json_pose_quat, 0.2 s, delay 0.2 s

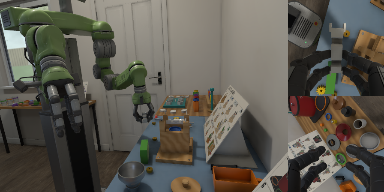R 509 -430 325, 52 -27 -81, -71 39 -59, 38, tips 18 -27 147, 18 27 146, -18 27 146, -18 -27 146. L 406 72 156, -2 14 -99, 86 51 5, 13, tips 19 15 144, 18 -14 144, -18 -17 145, -18 18 145. Base. Camera 862 -671 466, -50 84 -21, 86 50 -8
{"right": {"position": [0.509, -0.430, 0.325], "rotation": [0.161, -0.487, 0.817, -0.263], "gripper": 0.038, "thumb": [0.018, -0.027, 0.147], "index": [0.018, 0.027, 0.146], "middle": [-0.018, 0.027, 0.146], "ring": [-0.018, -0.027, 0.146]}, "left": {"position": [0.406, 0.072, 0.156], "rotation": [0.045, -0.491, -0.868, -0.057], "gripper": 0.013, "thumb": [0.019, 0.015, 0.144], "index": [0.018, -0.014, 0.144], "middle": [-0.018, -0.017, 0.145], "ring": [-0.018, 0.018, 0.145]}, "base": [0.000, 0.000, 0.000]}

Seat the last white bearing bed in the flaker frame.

{"right": {"position": [0.510, -0.430, 0.324], "rotation": [0.160, -0.487, 0.817, -0.263]}, "left": {"position": [0.499, 0.042, 0.221], "rotation": [-0.039, -0.323, -0.941, -0.097], "gripper": 0.000, "thumb": [0.019, -0.007, 0.133], "index": [0.018, 0.017, 0.126], "middle": [-0.018, 0.019, 0.124], "ring": [-0.018, -0.018, 0.126]}}
